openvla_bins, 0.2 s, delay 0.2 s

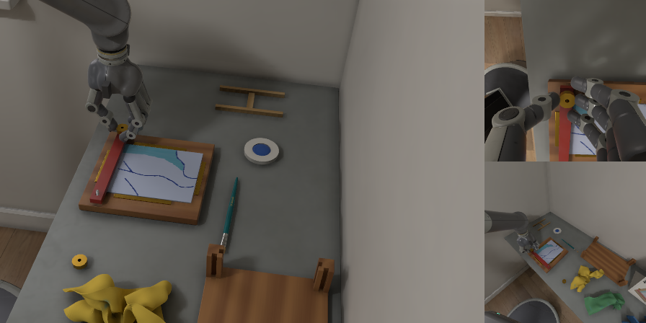R -272 -84 1278, -6 72 69, 99 13 -6, 22, tips 0 -20 175, 30 17 177, 0 25 178, -30 15 177. Base. Camera 905, 6 -72 -69

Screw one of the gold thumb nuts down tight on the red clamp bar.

128 128 128 123 189 187 12 128 127 128 128 129 128 128 128 128 128 128 128 128 128 128
